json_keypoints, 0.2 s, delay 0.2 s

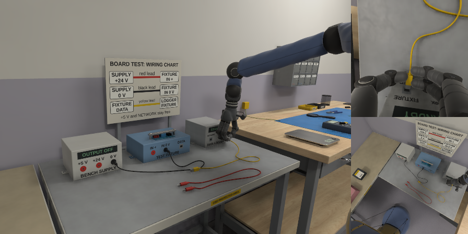R 788 -583 38, 4 0 -100, 5 100 0, 5, tips 0 -15 159, 15 11 159, -15 14 160. Base. Camera 146 471 437, 68 -69 -23, -71 -70 3
{"arm": {"points": [782.9, -582.9, 157.8, 787.6, -595.6, 37.9, 788.9, -570.4, 37.9], "thumb": [0.0, -15.0, 158.7], "index": [15.2, 11.3, 158.6], "middle": [-15.2, 14.3, 160.1]}, "base": [0.0, 0.0, 0.000]}

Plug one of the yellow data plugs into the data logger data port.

{"arm": {"points": [790.4, -584.5, 157.3, 795.8, -594.4, 37.4, 796.7, -574.4, 37.5], "thumb": [0.0, 2.3, 147.3], "index": [15.2, -0.6, 152.2], "middle": [-15.2, -1.5, 151.8]}}
